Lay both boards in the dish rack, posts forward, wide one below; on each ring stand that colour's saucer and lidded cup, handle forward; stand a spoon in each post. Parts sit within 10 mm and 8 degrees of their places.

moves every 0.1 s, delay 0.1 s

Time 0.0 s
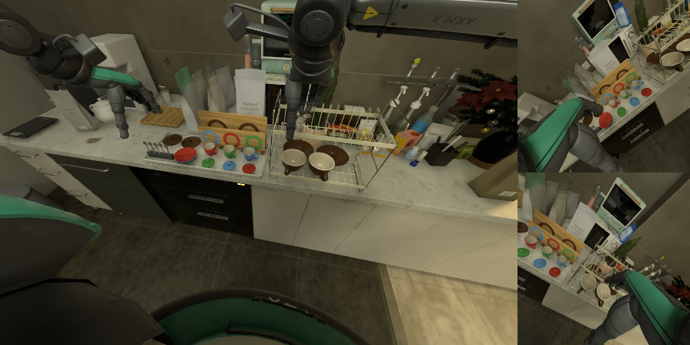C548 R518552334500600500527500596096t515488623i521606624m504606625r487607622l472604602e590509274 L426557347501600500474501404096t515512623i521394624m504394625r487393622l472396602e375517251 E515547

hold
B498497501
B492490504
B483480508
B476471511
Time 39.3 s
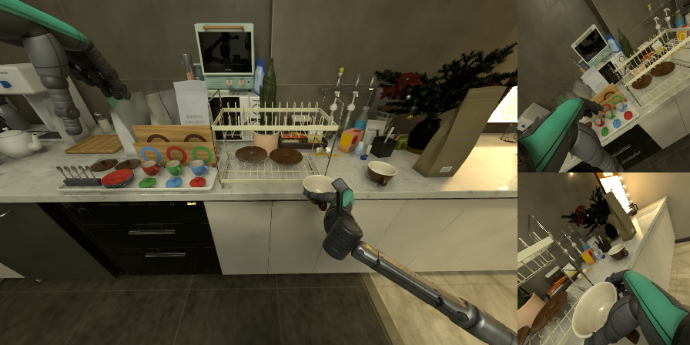C537 R553592351470536588595499533092t515489623i521598626m503594626r488592621l472593607e606586246 L437519320500599517499517401096t515512623i521394624m504394625r487393622l472396602e375519245 E500530

R560503502500497500500e527473465
R558503509500497500500e515484470
R553505518500498500500e504499481
R542506533500498500500e489518499
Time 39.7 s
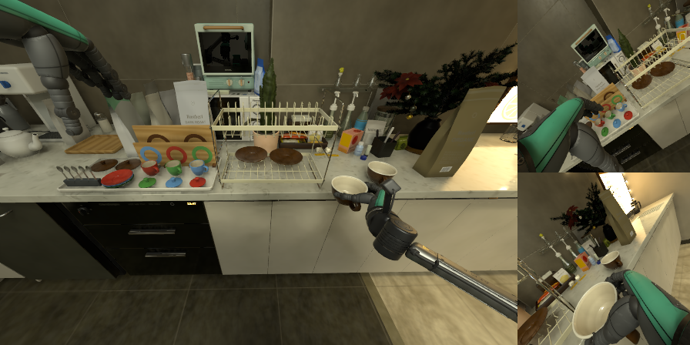C537 R576594353465536586593500538092t514489623i521597626m503594626r488592621l472593607e617574233 L437519320500599517499517401096t515512623i521394624m504394625r487393622l472396602e375519245 E500530

R528510546e480527520
R515509556e475525537
R506510558e473519546
R502509558e470514549
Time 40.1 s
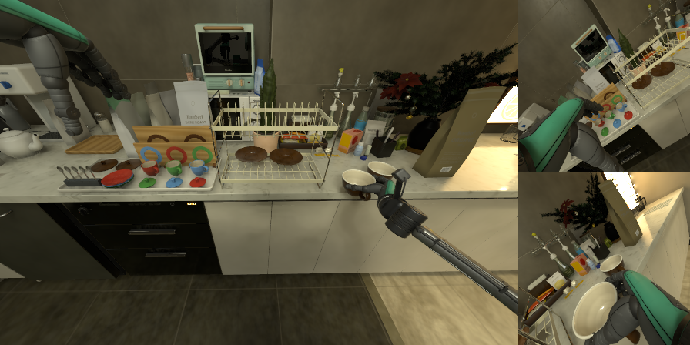C537 R590598369463536586592500540092t513489623i521597626m503594626r488592621l472593607e611582238 L437519320500599517499517401096t515512623i521394624m504394625r487393622l472396602e375519245 E500530

R500510555e469508547
R499514539e474506535
R498517522e481506520
R497513508
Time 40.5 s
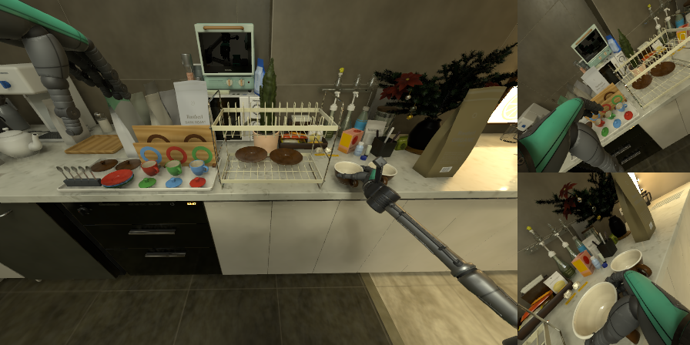C537 R592603389463536586592500539092t513489623i521597626m503594626r488592621l472593607e601586255 L437519320500599517499517401096t515512623i521394624m504394625r487393622l472396602e375519245 E500530

Rt503536503m500486500
R498499500
hold
hold
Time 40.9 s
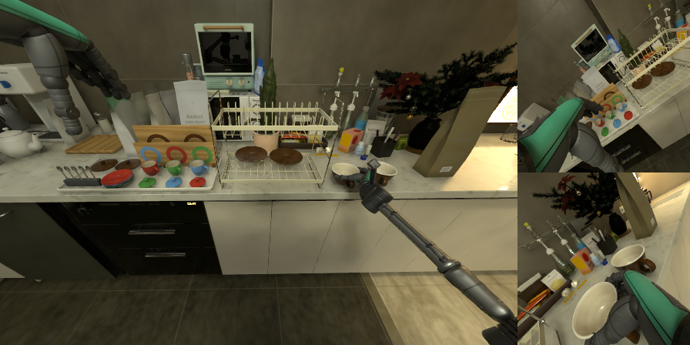C537 R591606392464537586592499539092t514489623i521597626m503594626r488592621l472593607e598587258 L437519320500599517499517401096t515512623i521394624m504394625r487393622l472396602e375519245 E500530

hold
hold
R500500500
R500502500
R500503500
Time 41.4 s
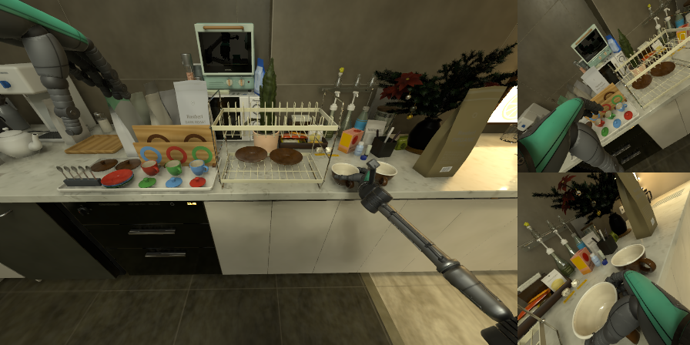C537 R591606392464537586592499539092t514489623i521597626m503594626r488592621l472593607e598587258 L437519320500599517499517401096t515512623i521394624m504394625r487393622l472396602e375519245 E500530

R500505499
R500499500
hold
hold
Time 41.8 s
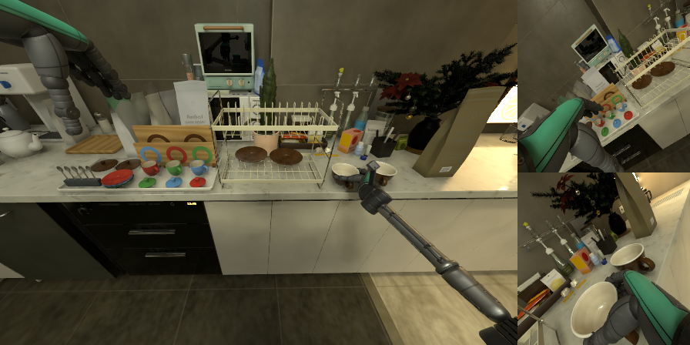C537 R591607392464536586592500539092t516489623i521597626m504594627r488592621l472593607e597587258 L437519320500599517499517401096t515512623i521394624m504394625r487393622l472396602e375519245 E500530

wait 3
Rt500526504i499480502m500491500
Rt500507502i500494501m500497500
Rt500499500i500501500m500501500r500501500l500501500
Rt500499500m500501500r500502500l500502500
Rt501499500i500502500m500502500r500503500l500502499
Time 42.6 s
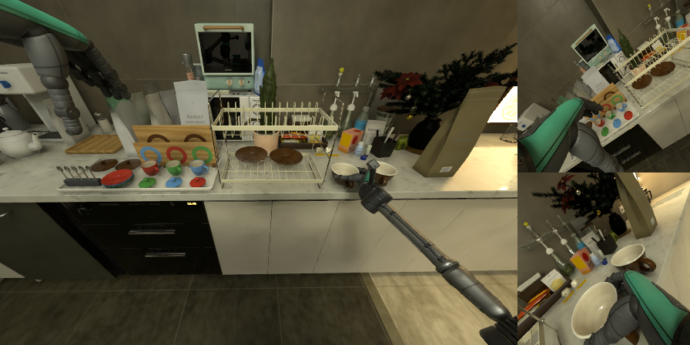C537 R591607392464537586592499539095t515486622i521598625m503595627r488592621l472594607e598587258 L437519320500599517499517401096t515512623i521394624m504394625r487393622l472396602e375519245 E500530

Ri500502500m500502500r500503500l500502499
Rt501498499i500505499m500509500r500508500l500507497
Rt501493497i500511496m500514497r500514498l499514493
Rt500490494i500516492m501516494r500520494l500519488
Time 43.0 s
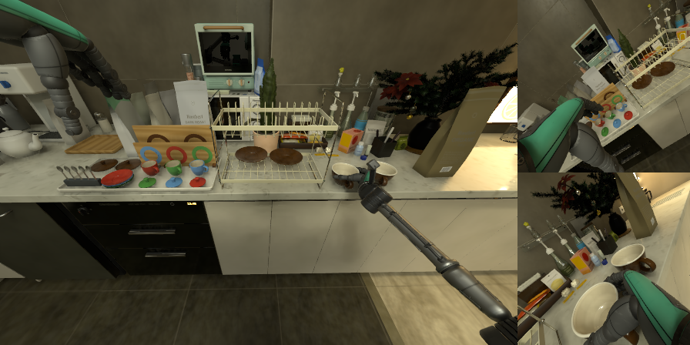C537 R591607392464537586592499539096t515484622i521603625m503599627r488598622l472596607e598587258 L437519320500599517499517401096t515512623i521394624m504394625r487393622l472396602e375519245 E500530

Rt500491494i500513492m501512493r500514494
Rt499496496m501509494r500510494
Rr500505497l499504496
Rt500501500m500503498
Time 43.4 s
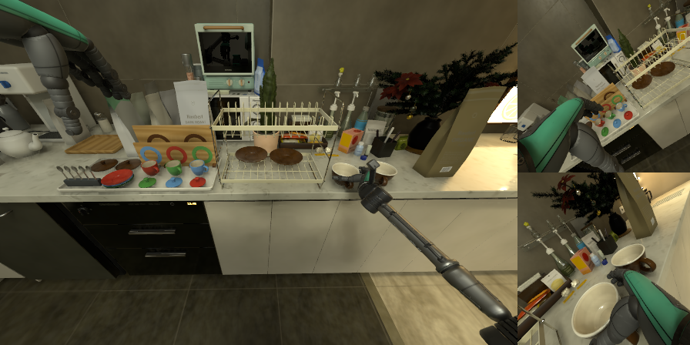C537 R591607392464537586592499539096t515474615i521618617m504617619r487617615l472614595e598587258 L437519320500599517499517401096t515512623i521394624m504394625r487393622l472396602e375519245 E500530

hold
hold
R500500498
R504499490
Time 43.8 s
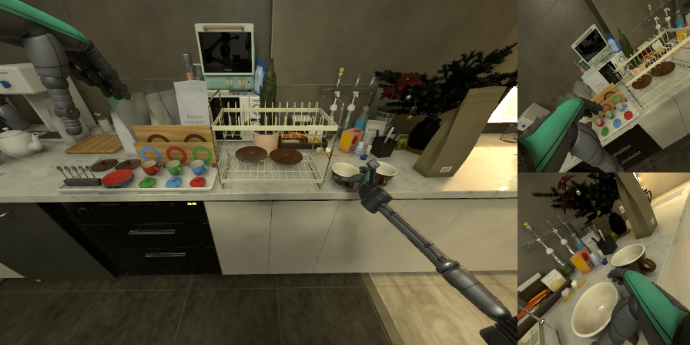C537 R591607392464537586592499539096t515475615i521619616m504619617r487620614l472614595e598587258 L437519320500599517499517401096t515512623i521394624m504394625r487393622l472396602e375519245 E500530

R509498481
R512497475
R512497473
R510496477
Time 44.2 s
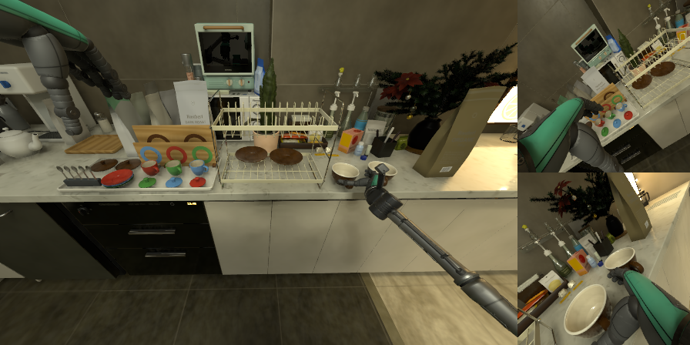C537 R594606384464537586592500539096t515475615i521619616m504619617r487620614l472614595e602587252 L437519320500599517499517401096t515512623i521394624m504394625r487393622l472396602e375519245 E500530

R508497482e514493483
R504498490
hold
hold
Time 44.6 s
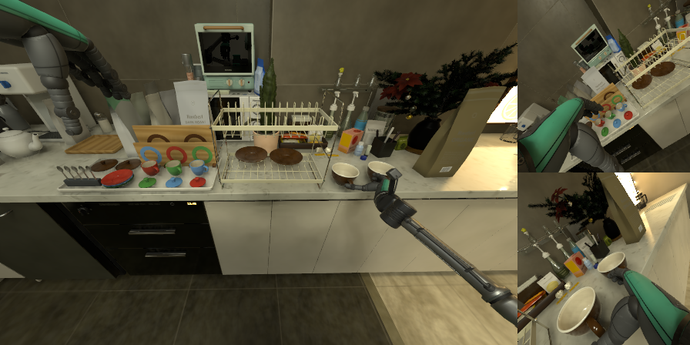C537 R597605378464537586592499539096t515475615i521619616m504619617r487620614l472614595e607585245 L437519320500599517499517401096t515512623i521394624m504394625r487393622l472396602e375519245 E500530

hold
R500500500i500499501
Rt500503502i501496503m500498501r500491503l499502498
Rt503506505i502492506m501494504r500457503l501481510
Rt502510506i502488507m502490506r501428478l504445506
Rt500510505i502490505m502489506r502437453l507429478
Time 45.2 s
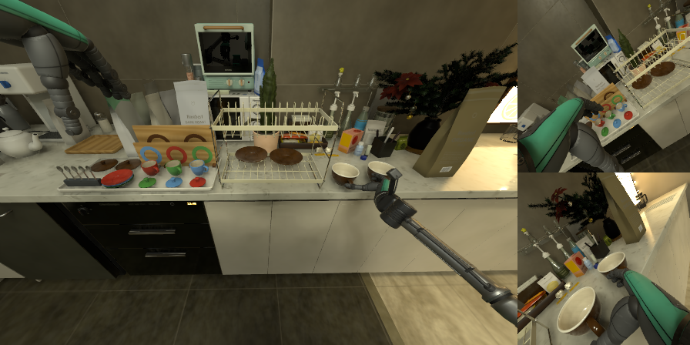C537 R597605378464537586592499539096t516477618i522616619m504617619r487603618l472609599e607585245 L437519320500599517499517401096t515512623i521394624m504394625r487393622l472396602e375519245 E500530

Rr501468457l505451454
Rt498504502l503483464
Rm500499501r501499492l501499483
Rr500500495l501500498
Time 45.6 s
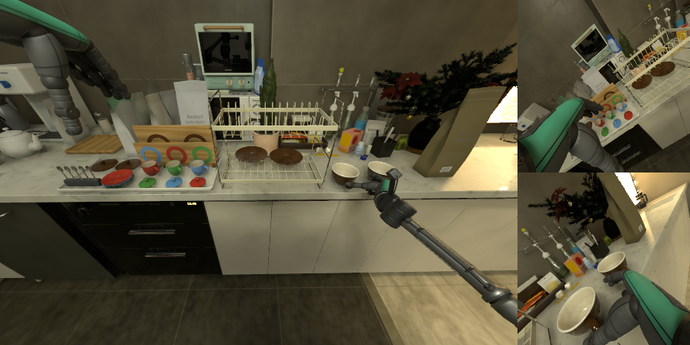C537 R597605378464537586592499539096t515488623i524606624m506606625r490540571l479539564e607585245 L437519320500599517499517401096t515512623i521394624m504394625r487393622l472396602e375519245 E500530

Rr500501497l500500498
Rr500500498l500500498
hold
hold
hold
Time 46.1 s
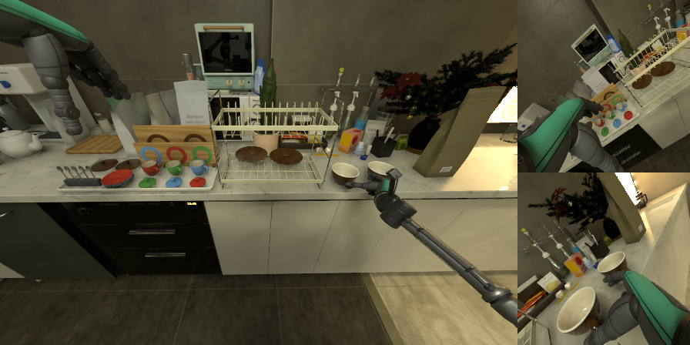C537 R597605378464537586592499539096t515488623i524606624m506606625r490540566l479539560e607585245 L437519320500599517499517401096t515512623i521394624m504394625r487393622l472396602e375519245 E500530

hold
R501493485t500510501i500490501m500494500
R501486469t500515501i500484501m500489500
R500479455t500514501i500486501m500488500e526478462
R496477451501499498500t500512500i500487500m500488500e522478459
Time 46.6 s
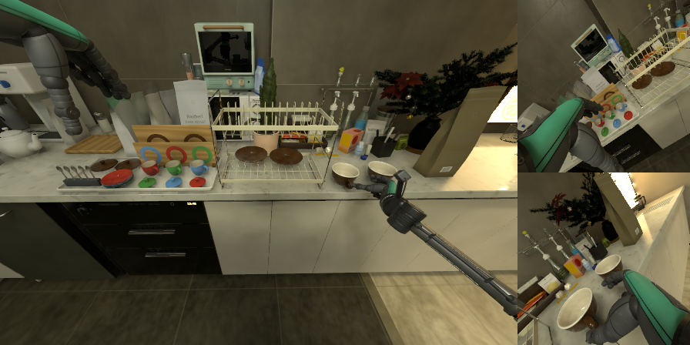C537 R597602370464537586592499539080t515500624i524593625m506598625r490540566l479539560e610583239 L437519320500599517499517401096t515512623i521394624m504394625r487393622l472396602e375519245 E500530

R485476457502497492500t500513500i500487500m500488500e513487464
R475478467504496487500t500513500i500488500m500488500e505495475
R469482482505496483500t500512500i500488500m500488500
R468486493505496481500t500510500i500488500m500488500
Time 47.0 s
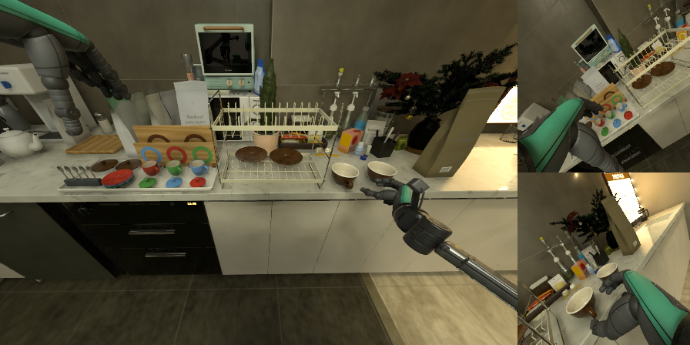C537 R591593355466538586590487542050t515515625i524577625m506583625r490540566l479539560e616577226 L437519320500599517499517401096t515512623i521394624m504394625r487393622l472396602e375519245 E500530

R467489500505496480500t500509500i500495500m500488500
R467490502505496480500t500504500i500495500m500493500
R467491503505496481500t501508498i499494499m500496499r500500499l500500499e492510513
R467491503504495481500t500501500i500498500m500498500r500501500
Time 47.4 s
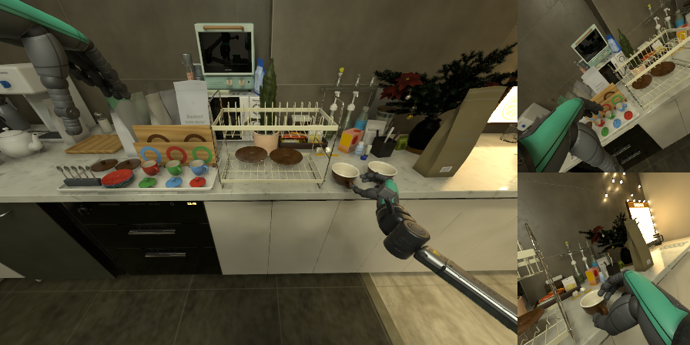C537 R578588355472541587580460545029t515525625i524568625m506570625r490540566l479539560e613581228 L437519320500599517499517401096t515512623i521394624m504394625r487393622l472396602e375519245 E500530

R468491503504495481500t500506499i500497499m500496499
R468491503505495481500t502518495i499492498m500490497r500501498l500501498
R468492503505496481500t500502500i500499500m500499500r500499500l501500500
R468492503505496481500t499494501i500504501r500499501
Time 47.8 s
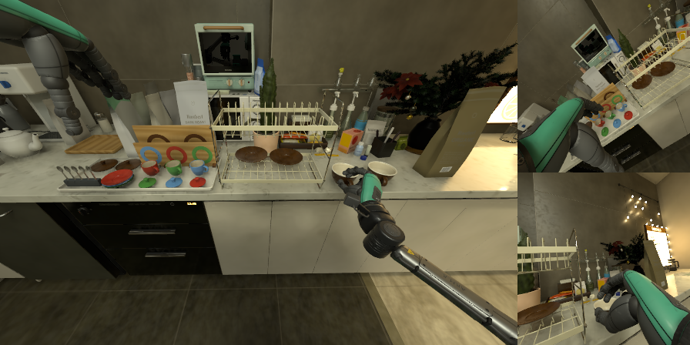C537 R565585356478543588564438546009t516538622i523560624m506563623r490541565l478539558e610585233 L437519320500599517499517401096t515512623i521394624m504394625r487393622l472396602e375519245 E500530

R467491502505496481500t499489503m500504502l500500501e492505515
R467491502505495481500
R468491503505495481500
R468492503504496481500
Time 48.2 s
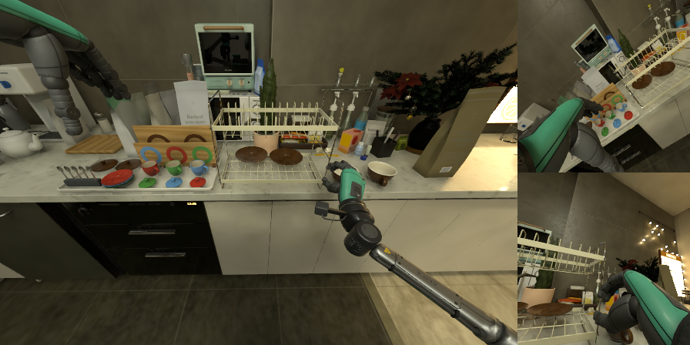C537 R552582357484542589542421544024t515527624i523566625m506567625r490540566l478539559e606588239 L437519320500599517499517401096t515512623i521394624m504394625r487393622l472396602e375519245 E500530

R468492503505496481500
R468492502505495481500
R469492502504495481500
R471492502504496482500e494499517
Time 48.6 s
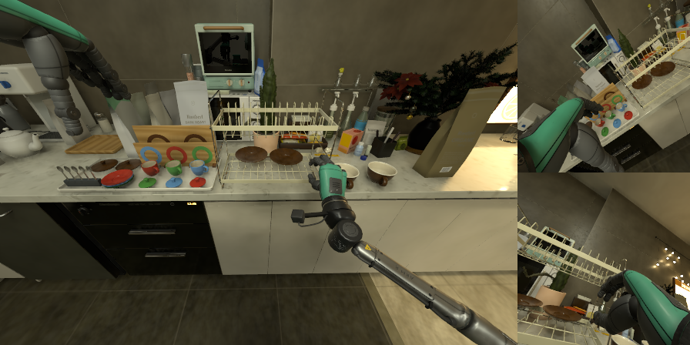C537 R538578359491539591513410540025t515527625i523566625m506567625r490540566l478539559e601590247 L437519320500599517499517401096t515512623i521394624m504394625r487393622l472396602e375519245 E500530

R477493502504497486500e495498514
R484496501503498491500
R492497501501499496500
hold
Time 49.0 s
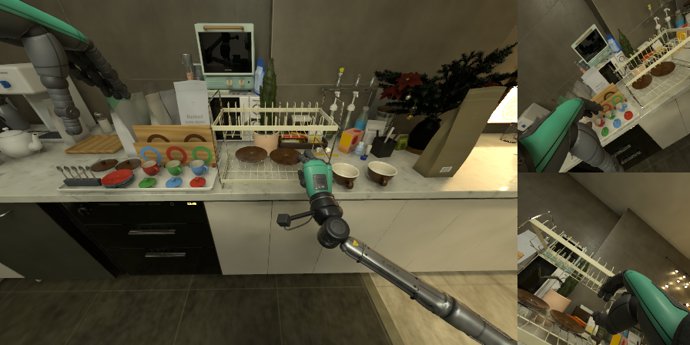C537 R531576359494537593499407537025t515527625i523566625m506567625r490540566l478539559e600590250 L437519320500599517499517401096t515512623i521394624m504394625r487393622l472396602e375519245 E500530

hold
hold
hold
R500508511498500500500t500502500i500499500m500498500
R499515524496500499500t500506499m500498499r500500499
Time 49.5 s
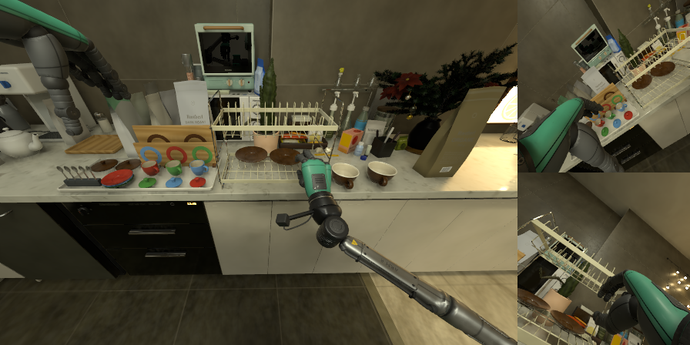C537 R531576359494537593499407537025t515527625i523566625m506567625r490540566l478539559e599590251 L437519320500599517499517401096t515512623i521394624m504394625r487393622l472396602e375519245 E500530

R499521534494500499500t500501500m500499500r500501500
R499522537493500500500
R499524537493500500500e483499521
R498523537493500500500e483498522
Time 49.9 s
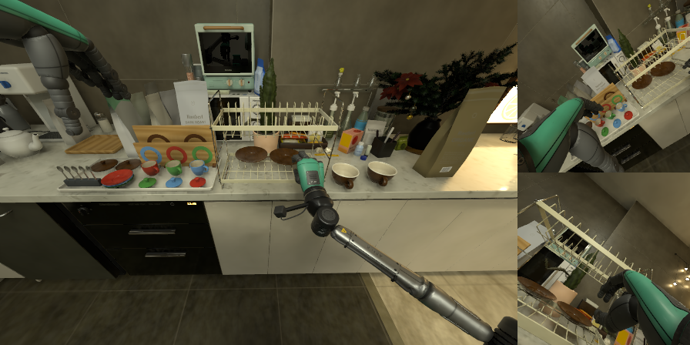C537 R531584371495544590498410544021t515529624i523565625m506565625r490540566l478539559e594591257 L437519320500599517499517401096t515512623i521394624m504394625r487393622l472396602e375519245 E500530

R499523537493500499500e481497523
R499523537493501499500e479497522
R499519535495501499500e479496521
R499515531496500500500
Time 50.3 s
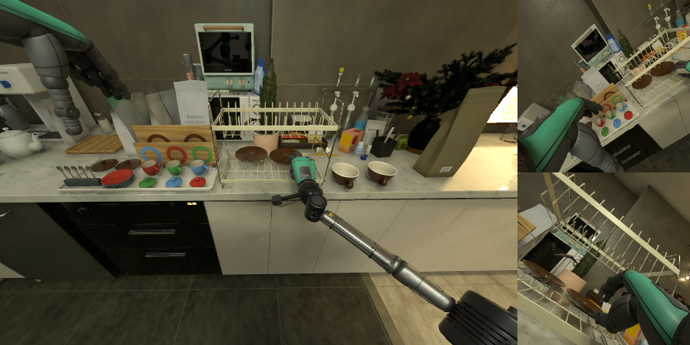C537 R531594386495552585498415552022t515529625i523565625m506565625r490541566l478539559e586590266 L437519320500599517499517401096t515512623i521394624m504394625r487393622l472396602e375519245 E500530

R500510526
R500505522
R500503519
R500502517
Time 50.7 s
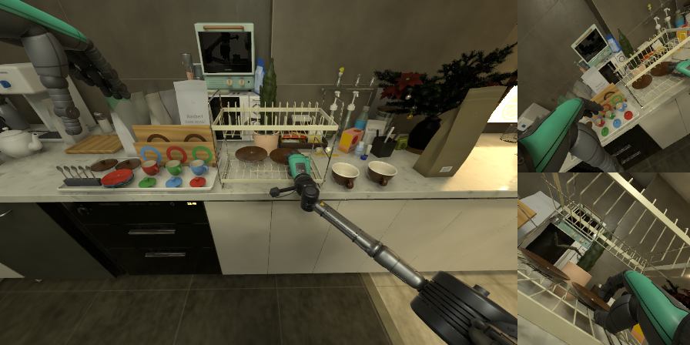C537 R530599397495555583498417555022t515529625i523565625m506565625r490541566l478539559e579588272 L437519320500599517499517401096t515512623i521394624m504394625r487393622l472396602e375519245 E500530

R500502511
hold
hold
hold
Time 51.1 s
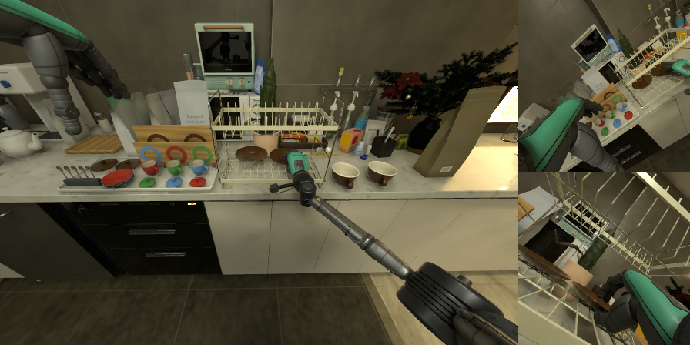C537 R530599402495555583498417555022t515529625i523565625m506565625r490541566l478539559e575587275 L437519320500599517499517401096t515512623i521394624m504394625r487393622l472396602e375519245 E500530

hold
Rt500503500i500498500m500497500
Rt500505500i500496500m500495500
Rt500505500i500496500m500495500
Rt500500499i500496500m500495500
Rt500499500i500496501m500495500
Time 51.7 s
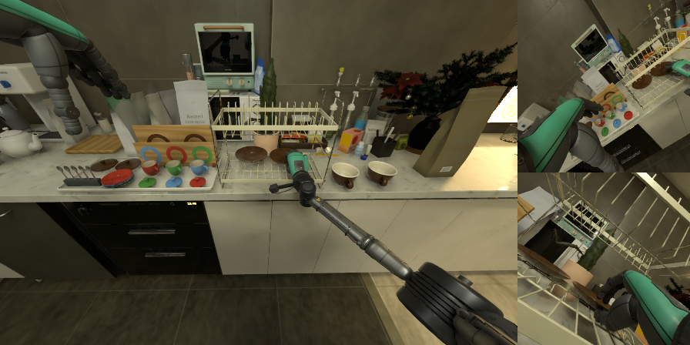C537 R530600402495555583498417555015t515531625i523562625m506561625r490541566l478539559e575587275 L437519320500599517499517401096t515512623i521394624m504394625r487393622l472396602e375519245 E500530

Ri500496500m500495500
Ri500494500m500494500
Ri500494500m500494500
Ri500494500
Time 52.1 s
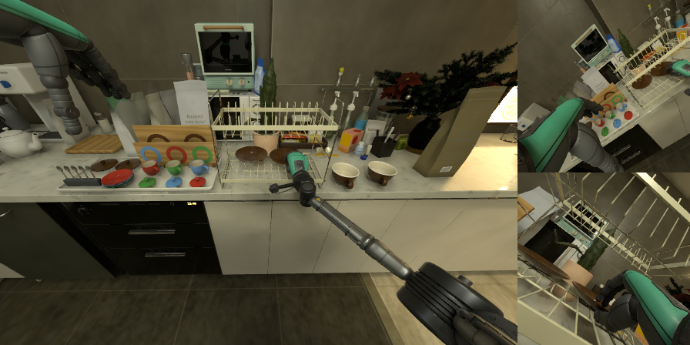C537 R530600402495555583498417555011t515530625i524557626m506554626r490541566l478539559e575587275 L437519320500599517499517401096t515512623i521394624m504394625r487393622l472396602e375519245 E500530

Rt500506499i500499499m500499499
Rt501515496i499495497m500495497r500500498l501500499
Rt502522493i498493496m499492495r500500497l501500497
Rt502523491i498491496m499490494r500500497
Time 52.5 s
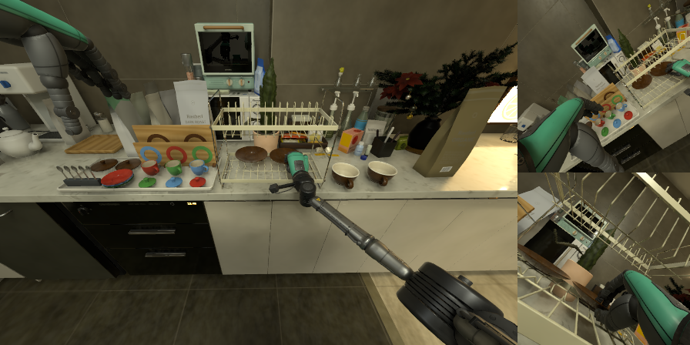C537 R530600402495555583498417555002t515534624i523551625m506550625r490541566l479539559e575587275 L437519320500599517499517401096t515512623i521394624m504394625r487393622l472396602e375519245 E500530

Rr500500497l501500497
Rt502521492r500500497
Rm497490495r500500497l500500498
Rr500500497l500500498
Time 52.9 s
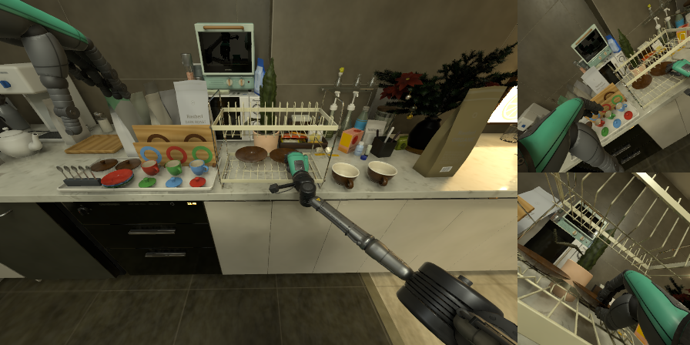C537 R530599402495555583498417555000t515536624i524551624m508550624r490540562l479539555e575587275 L437519320500599517499517401096t515512623i521394624m504394625r487393622l472396602e375519245 E500530

hold
R500498500501500500500r500501497l500501498
R500497499504500500500
R501496499505501500500
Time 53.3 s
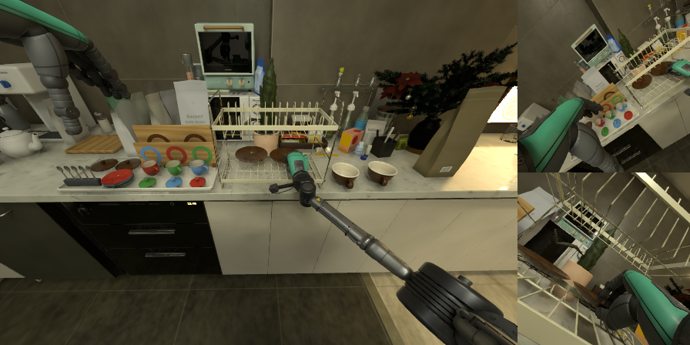C537 R530599402495554584498416554000t514535624i524550624m503550625r490541558l479540553e575588275 L437519320500599517499517401096t515512623i521394624m504394625r487393622l472396602e375519245 E500530

R501495499506501501500m502490494r499501498l500501499
R501494499506500501500
R500495498506500500500
R500495498507500500500
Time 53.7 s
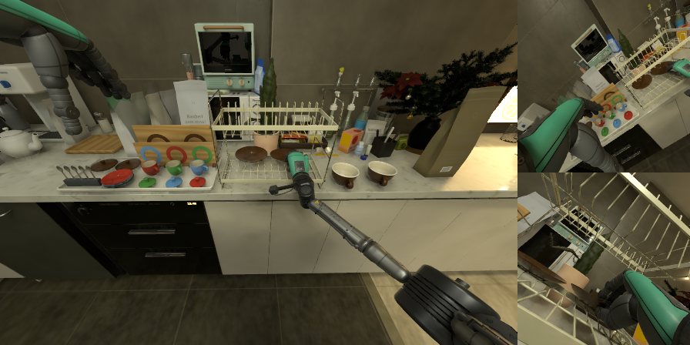C537 R531597402495548587498412548000t514536624i524551624m503550625r490542556l478541552e575589274 L437519320500599517499517401096t515512623i521394624m504394625r487393622l472396602e375519245 E500530

R500493498508500500500
R500492498509500501500i497490496m502489493r500501500l500501499
R500489497510500501500
R500489496510500501500
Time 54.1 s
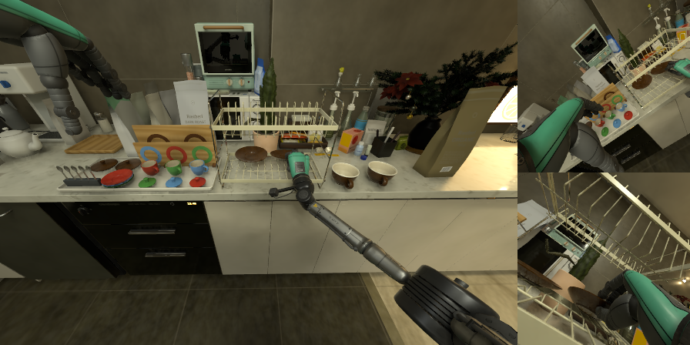C537 R531594401495538593499407538000t515536624i523552625m502550625r490542556l478542551e574588274 L437519320500599517499517401096t515512623i521394624m504394625r487393622l472396602e375519245 E500530

R501487496511500500500
R501488486511500500500t501520493i497487494m503488493
R500489469509500500500
R500493453506500501500
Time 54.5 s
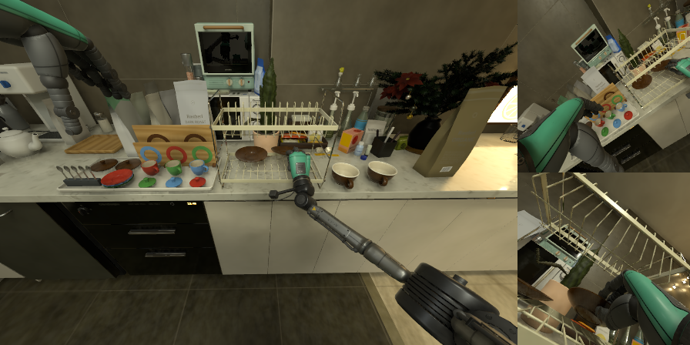C537 R531590399495526597499403526000t515536624i523552625m503550625r490543556l478542551e575588274 L437519320500599517499517401096t515512623i521394624m504394625r487393622l472396602e375519245 E500530

R501494443504500501500m499489493
R501495439503500500500
R500496439503500500500e529507462
R500496439503500500500e527503464
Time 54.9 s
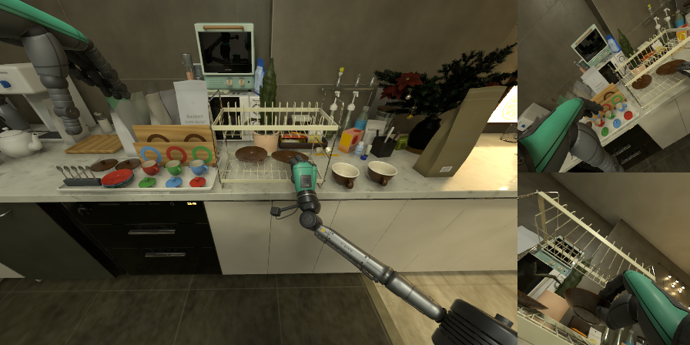C537 R531587378495520598500402520000t515536624i523552625m506551625r490543556l478542551e586594260 L437519320500599517499517401096t515512623i521394624m504394625r487393622l472396602e375519245 E500530

R500496439e525500465
R500496439502500500500
R501496439503501500500
R511497446503503500500
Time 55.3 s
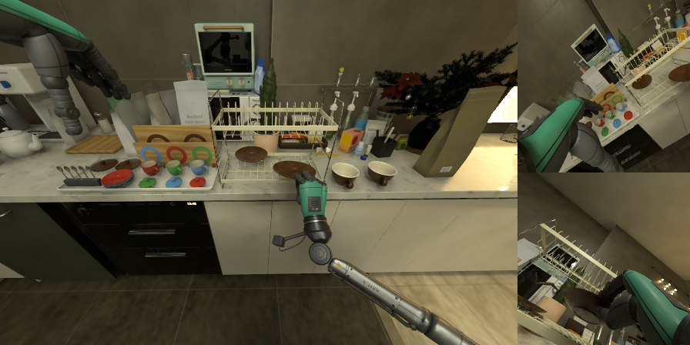C537 R530586354495517598500402517000t515537624i523552625m505551625r490543556l478542551e596595246 L437519320500599517499517401096t515512623i521394624m504394625r487393622l472396602e375519245 E500530

R527498458502507500500
R543499474501511500500
R553500489501513500500
R559501498501515500500t501519493m500488492e520480489
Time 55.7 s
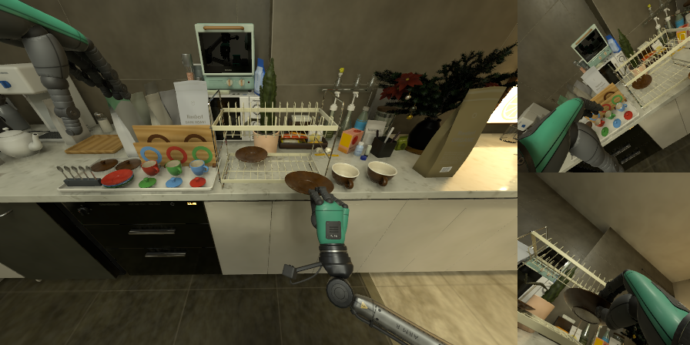C537 R543585336505515599501401515000t514537624i523552625m505551625r490543556l478542551e607588232 L437519320501599517499517401096t515512623i521394624m504394625r487393622l472396602e375519245 E500530

R560501502501515500500
R560501502500516499500m501487492
R560501502500516499500m503487492
R560501501500516499500
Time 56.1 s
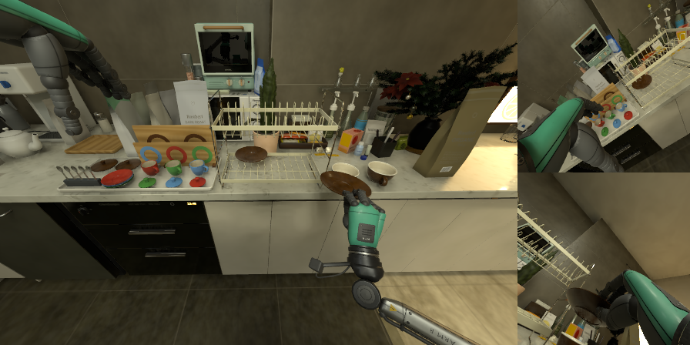C537 R564585336521515597504401514000t514536624i522552625m503550625r490543556l478542551e613582229 L437519320500599517499517401096t515512623i521394624m504394625r487393622l472396602e375519245 E500530

R560501501500516500500t501519493m499488493
R560501502500516500500t500519493m498489494
R561502503500516500500e508486499
R557502511501515499500e503494504
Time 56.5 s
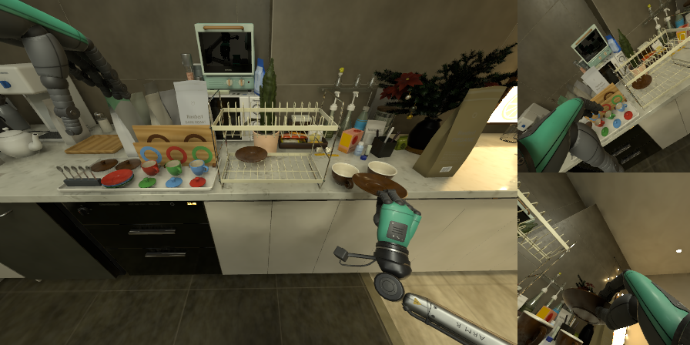C537 R591586336543515589506401513000t513536624i522551625m504551626r490543556l478542551e618574227 L437519320500599517499517401096t515512623i521394624m504394625r487393622l472396602e375519245 E500530

R550504524501512499500t503519493m502486491
R538507540501508499500m503485490
R526509551501505499500m502486491
R517510557502502499500m499488493
